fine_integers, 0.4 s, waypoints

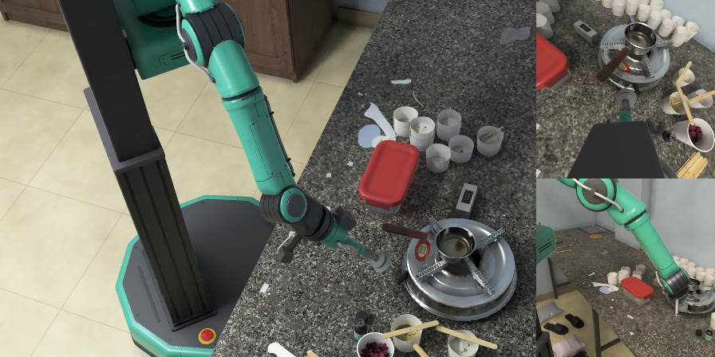R 265 -528 65, 60 -22 -77, -7 -97 22, 40. Camera -147 -1325 1402, 17 63 -76, 92 -37 -10
26502,-52809,6540,27570,30,9363,4000

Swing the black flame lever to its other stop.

23750,-51711,11986,27628,68,9377,4000
